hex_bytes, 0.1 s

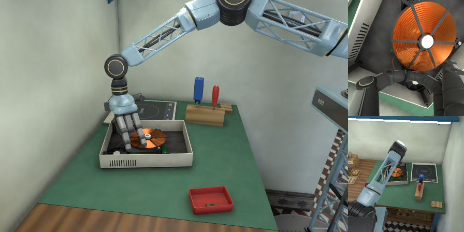R -176 495 838, 8 99 -9, 56 -12 -82, 1, tips 0 -14 158, 30 103 174, 0 11 160, -30 95 176. Base. Camera 557, 2 43 90, 100 -4 0

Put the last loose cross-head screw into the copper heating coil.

7FF7FB805800800800FFF800800800800800800800800800800800800800800800
